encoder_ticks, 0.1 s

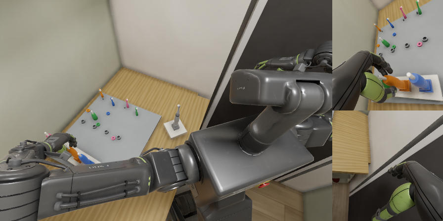R joints 68 105 -27 136 -70 78 -157, 284 -317 350, 1 0 -100, 96 29 0, 96, tips 15 -12 123, 21 106 124, 4 106 125, -13 107 122, -28 104 102. L joints 7 127 -59 101 10 32 82, 297 553 157, 0 0 -100, -94 34 0, 29, tips 15 -25 124, 24 -69 126, 6 -69 125, -10 -40 66, -21 -39 60. Torso joints 421. Base. Camera -83 285 848, 54 -22 -81, -31 -95 5
2818,3243,1737,3600,1257,2938,267,96,15,-12,123,21,106,124,4,106,125,-13,107,122,-28,104,102,2130,3490,1379,3202,2164,2414,2986,29,15,-25,124,24,-69,126,6,-69,125,-10,-40,66,-21,-39,60,421,0,0,2048

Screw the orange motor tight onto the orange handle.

2818,3243,1737,3600,1257,2938,267,96,15,-12,123,21,106,124,4,106,125,-13,107,122,-28,104,102,2127,3490,1383,3202,2164,2413,2988,29,15,-24,124,24,-69,126,6,-69,125,-10,-40,66,-21,-39,60,421,0,0,2048
